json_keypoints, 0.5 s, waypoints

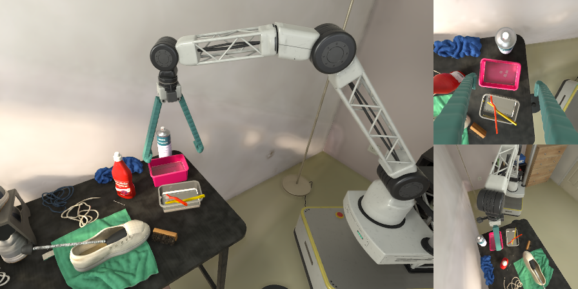R 1042 -56 145, 0 0 -100, -95 -31 0, 190. Camera 917 806 838, -5 -80 -60, -100 3 3
{"arm": {"points": [1041.8, -56.1, 264.5, 1141.7, -23.1, 144.7, 942.2, -88.7, 144.4]}}

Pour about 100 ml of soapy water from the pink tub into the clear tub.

{"arm": {"points": [1070.7, -63.6, 218.9, 1169.7, -30.5, 98.4, 970.7, -97.5, 99.4]}}
